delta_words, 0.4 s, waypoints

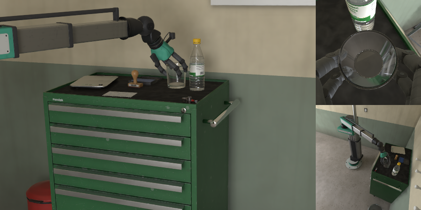R 58 401 2066, 46 79 40, 66 0 -75, 68, tips 19 -42 146, 18 42 147, -18 38 147, -18 -38 147. Camera 502, -1 25 97, 100 2 0

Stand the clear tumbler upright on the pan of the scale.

R left 139 away 52 ccw 8 close 15t500517497i500473495m500474494r500525494
